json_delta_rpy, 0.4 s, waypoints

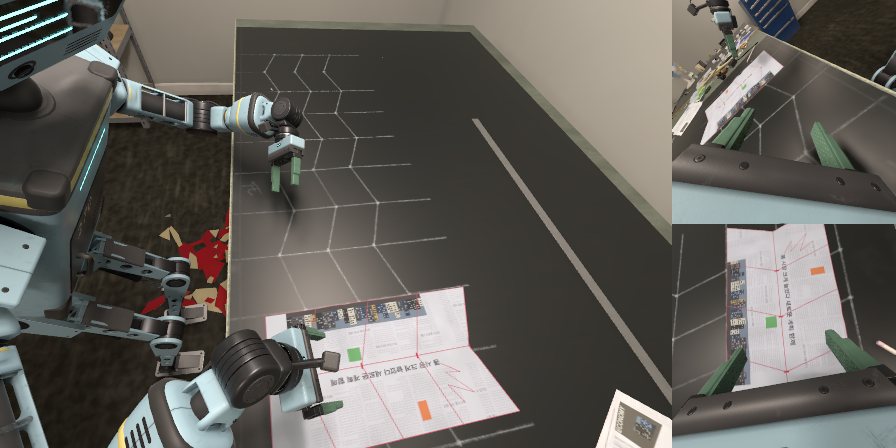R 555 -394 129, 57 5 -82, 10 -99 1, 110. L 517 86 115, -12 -89 -45, -58 43 -69, 80. Camera 499 -500 738, 17 57 -81, 98 -17 9

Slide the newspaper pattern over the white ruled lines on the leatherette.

{"right": {"position": {"x": -65.7, "y": -6.5, "z": 41.9}, "rotation": {"roll": 0.5, "pitch": -0.9, "yaw": -0.1}}, "left": {"position": {"x": -0.1, "y": 0.2, "z": -0.1}, "rotation": {"roll": 0.0, "pitch": 0.0, "yaw": -0.1}}}
